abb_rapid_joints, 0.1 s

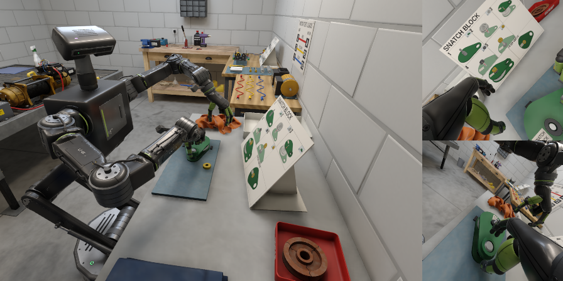R joints 83 35 -80 106 105 -51 -27, 416 25 66, 1 21 -98, -2 98 21, 64, tips 15 7 125, 24 86 125, 6 87 125, -10 40 66, -21 39 58. L joints 117 52 -107 111 80 -63 49, 508 189 129, -1 0 -100, -97 23 1, 69, tips 15 -5 124, 23 -88 126, 6 -89 126, -10 -40 66, -21 -39 59. Torso joints 276. Base. Camera 609 -768 575, -12 86 -50, 99 15 2
T_ROB_R: MoveAbsJ [82.6,35.0,-80.2,105.5,105.4,-51.1,-27.5], vmax, fine, tool0;
T_ROB_R: g_MoveTo 63.9;
T_ROB_R: Set_thumb [15.3,7.4,124.6];
T_ROB_R: Set_index [23.9,86.1,125.5];
T_ROB_R: Set_middle [5.9,86.6,125.1];
T_ROB_R: Set_ring [-9.8,40.3,65.7];
T_ROB_R: Set_little [-21.2,39.0,58.5];
T_ROB_L: MoveAbsJ [117.1,52.2,-106.7,110.5,80.4,-63.0,49.2], vmax, fine, tool0;
T_ROB_L: g_MoveTo 68.5;
T_ROB_L: Set_thumb [14.9,-4.7,124.4];
T_ROB_L: Set_index [23.5,-87.7,125.5];
T_ROB_L: Set_middle [6.0,-88.8,125.7];
T_ROB_L: Set_ring [-9.9,-40.2,65.6];
T_ROB_L: Set_little [-21.1,-39.2,59.3];
Set_torso [276.0];
Set_base [0.0,0.0,0.0];

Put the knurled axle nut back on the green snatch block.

T_ROB_R: MoveAbsJ [85.2,37.2,-77.6,106.3,107.4,-53.5,-25.3], vmax, fine, tool0;
T_ROB_R: g_MoveTo 69.9;
T_ROB_R: Set_thumb [15.3,4.3,124.6];
T_ROB_R: Set_index [23.9,89.1,125.5];
T_ROB_R: Set_middle [5.9,89.6,125.1];
T_ROB_R: Set_ring [-9.9,40.2,65.7];
T_ROB_R: Set_little [-21.5,39.1,59.5];
T_ROB_L: MoveAbsJ [116.9,45.2,-105.9,111.4,77.1,-66.7,61.2], vmax, fine, tool0;
T_ROB_L: g_MoveTo 59.6;
T_ROB_L: Set_thumb [14.9,-9.7,124.4];
T_ROB_L: Set_index [23.5,-86.6,125.5];
T_ROB_L: Set_middle [6.0,-86.8,124.7];
T_ROB_L: Set_ring [-10.0,-40.2,65.6];
T_ROB_L: Set_little [-20.8,-39.0,58.9];
